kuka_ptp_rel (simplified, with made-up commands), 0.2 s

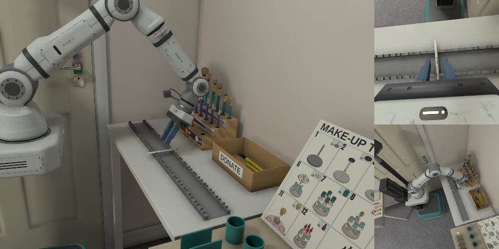R joints 0 48 94 -5 71 -4, 525 -16 64, -53 -8 -85, -13 99 -1, 26. Torso joints 467. Camera 259 -1057 522, 29 89 -35, 95 -30 4

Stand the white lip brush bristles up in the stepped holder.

PTP_REL {A1 0.06, A2 0.42, A3 -0.41, A4 0.00, A5 0.29, A6 -0.14}
